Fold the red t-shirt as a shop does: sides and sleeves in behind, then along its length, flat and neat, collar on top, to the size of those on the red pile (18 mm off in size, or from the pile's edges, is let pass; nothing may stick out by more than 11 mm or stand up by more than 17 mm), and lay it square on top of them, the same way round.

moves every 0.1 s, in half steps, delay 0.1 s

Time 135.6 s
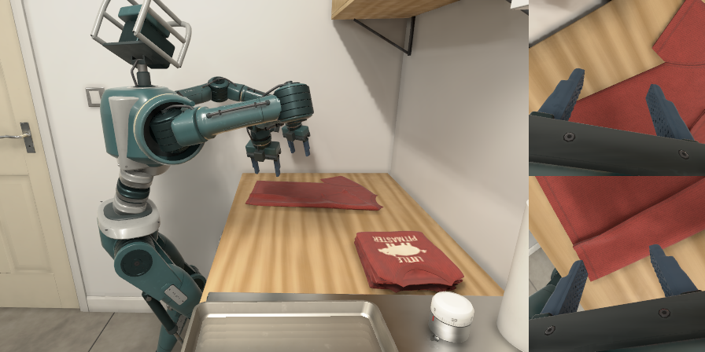C518 R504590546515593534592500461070e518518458 L539588611524594525573500432070e455520609

L500500500
Le502492494
hold
hold
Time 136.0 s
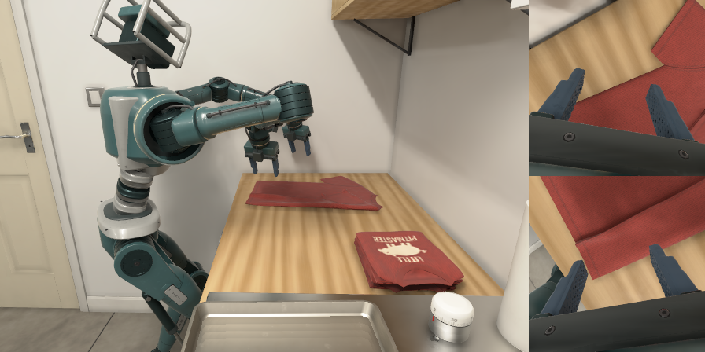C518 R503590546515593534592500462070e518518458 L540588611524594525573499432070e455519608

B500500499
B501503492
B502510479
B504517464
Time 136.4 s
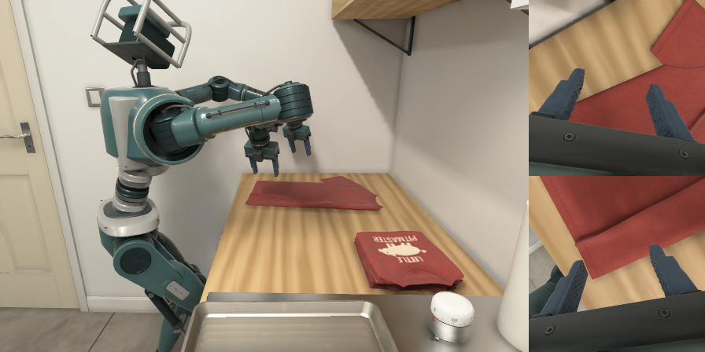C518 R503590545515593534592500461070e517518458 L540588610524594525573499431070e456519608

B507523450
B509528439
B510532433
B510534428
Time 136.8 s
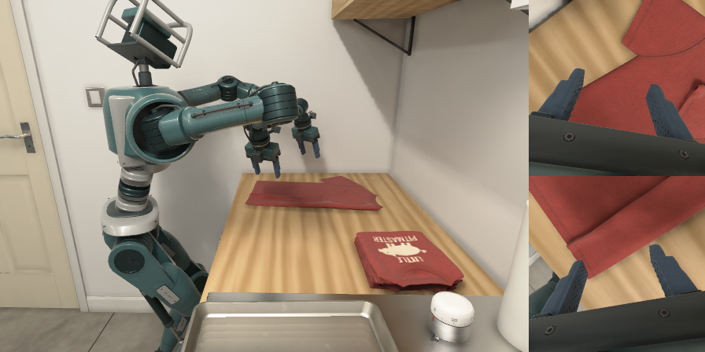C518 R505590541519593532586500449070e507518452 L551588600527594521563499422070e466519609

B510533427
B510532430
B509530436
B507525446
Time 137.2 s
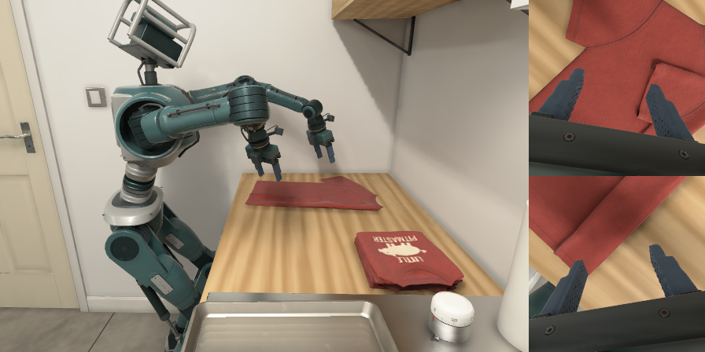C518 R507590534526593527573500432070e490518446 L564588582531594515545500411070e484519609

B506519458
B504513471
B502506486
hold
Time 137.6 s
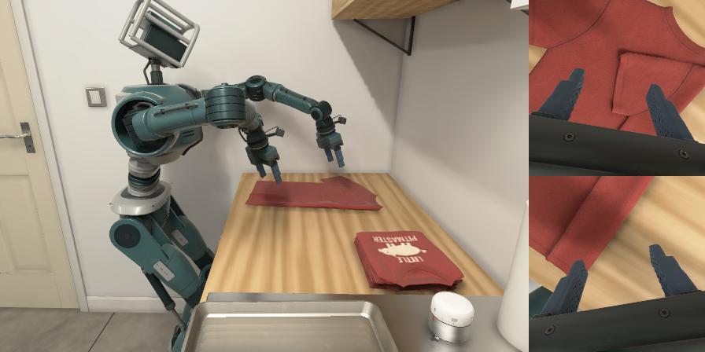C518 R507590529529593524563500423070e479518445 L570588570533594511533500406070e494519607

hold
hold
hold
R496502509 L504502506
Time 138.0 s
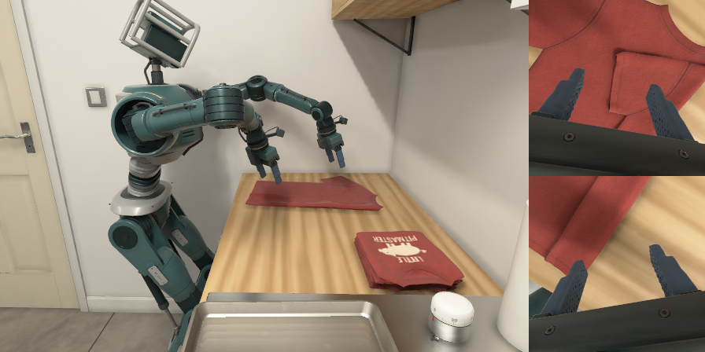C518 R507590529529593523563500422070e479518445 L571588569533594511532499405070e495519606

R494506517501500498497 L509504510500500500496
R492510527503498499500 L513508516
R490512533503498499497 L515510516500500500497
R488512536503498499500 L518512520
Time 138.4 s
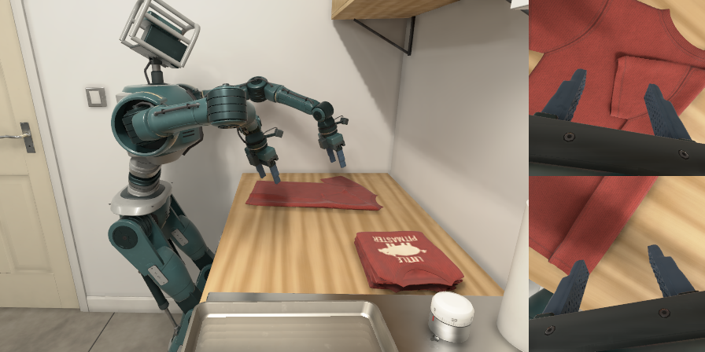C518 R506592532530592524563500423067e481518447 L572589571533594511532499405066e495520607

R488514543503498497497 L519512522499500502497
R489516547503498497500 L520512527
R487516553503498497497 L521516529499498502496
R485518556503496497500 L522516532
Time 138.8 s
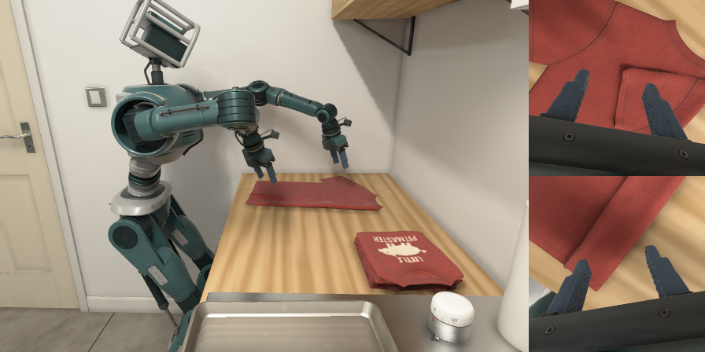C518 R504595541531591526564500423061e486521455 L576591576532594510532500405061e496524606

R486520559503496497496 L521518534500498500495
R487520562503496497500 L522518538
R488520566504496495496 L519522539502500501497
R489520569504498495500e517516568 L517522541
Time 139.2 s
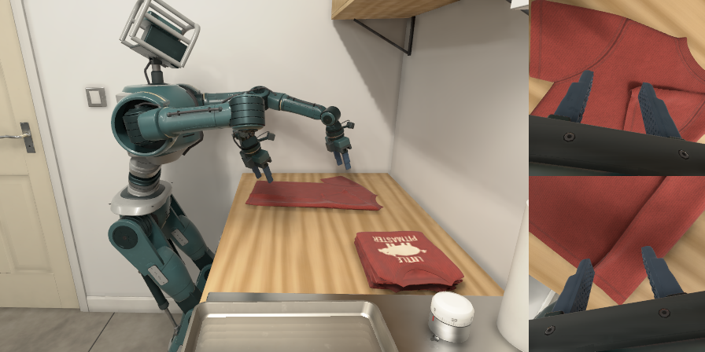C518 R502599554532590529566500425054e491525467 L581595583531594511534499406052e496530606

R488520570504498495496 L516522542501500498496
R489520569504496495500 L514522544
R491520569504496495496 L513522545501498496497
R493520570 L511524545502498494500
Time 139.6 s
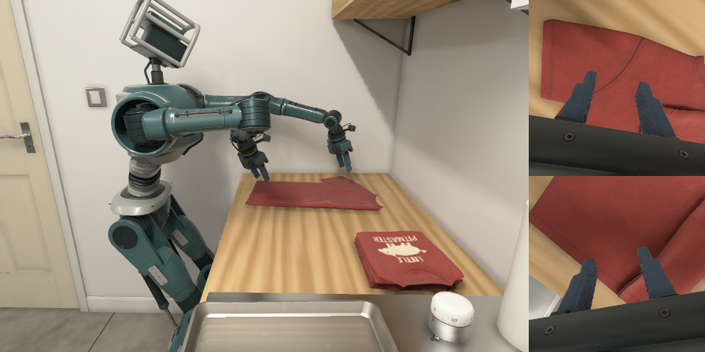C518 R500603569535588532568500427046e494529481 L585600592532594511533500406045e496535606

R495518569503498499500 L512524543502498494497
R497518565 L508524541501500496500
R498518561502500501495 L507522539501500496500
R497516559 L504520540501500496500
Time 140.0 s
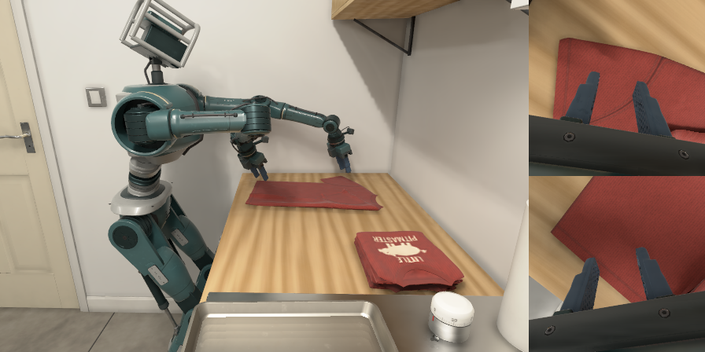C518 R499607583536587534569500428042e494534495 L587605601535593513535500406039e496539609

R499514555501500498497 L504520536501500496496
R500512551 L503518533501498496500
R501512548 L499518530
R502510541 L498516527501500498500e500500513
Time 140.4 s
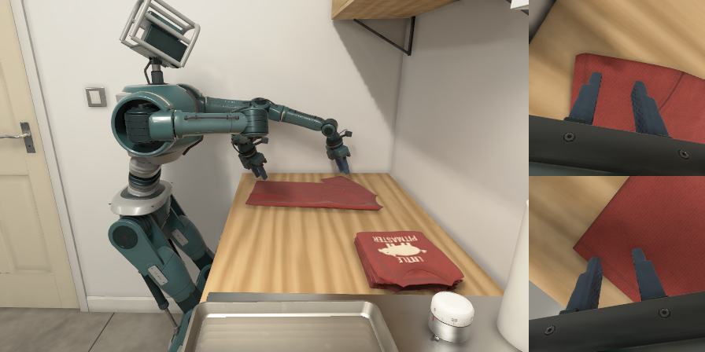C518 R499610595536587534569500427034e492538507 L588609609537592514535500406035e495541613

R500510534 L500514523501500498497
R500508528 L499510519501500498500
R502504522500498500497 L499510515501500498500
R501502513 L499506508
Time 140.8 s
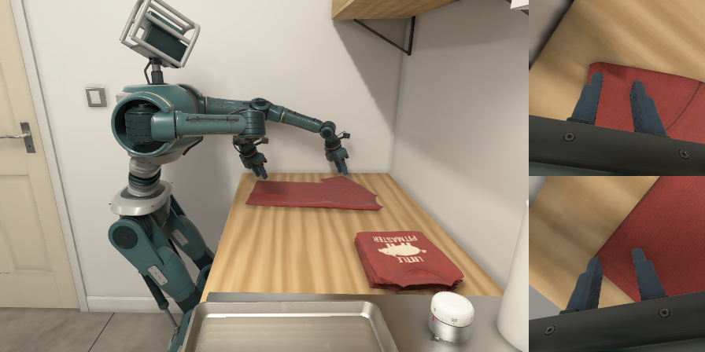C518 R499612603536587534569500427034e490540514 L588612614538591514535500406032e495542616

hold
hold
L500498500
hold
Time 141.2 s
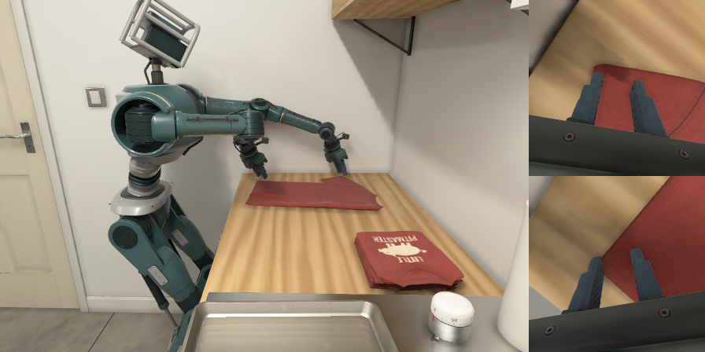C518 R499613605536587534570500428031e490540515 L588613615539591514535500406032e495542617

hold
hold
R500504500 L500504500
R501506503 L499508502
R500510504 L499510502
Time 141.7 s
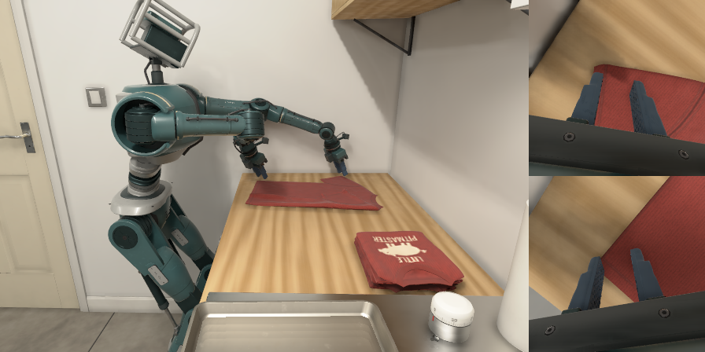C518 R499613605536587534569500428031e490541515 L588613615539591515535500406032e495542617

R499514504502502501500 L500512504
R499514502 L500514504
R501514503 L499514504
R500510504 L499510502
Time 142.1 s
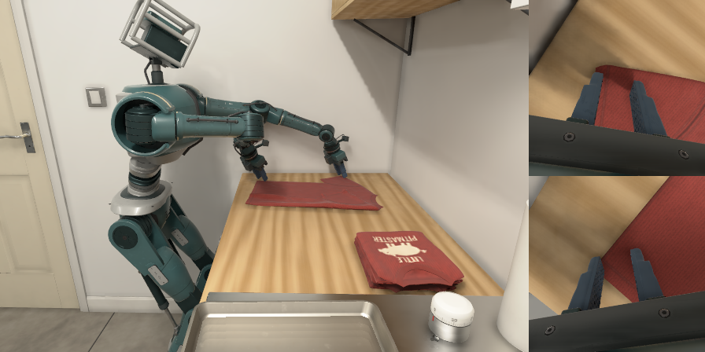C518 R499616605536586535569500427031e489542516 L588616616539591514535500406032e495544616

R499508504 L501508503
hold
hold
hold
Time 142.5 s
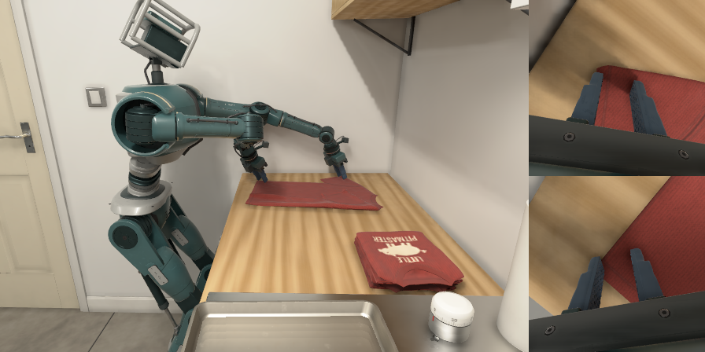C518 R499617606536586535569500427031e489543517 L588617616539591515535500406032e495546615

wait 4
R502502501
R504504501 L500504500
R503506503 L500506500
R504506501 L501508498
R502506501 L501510498
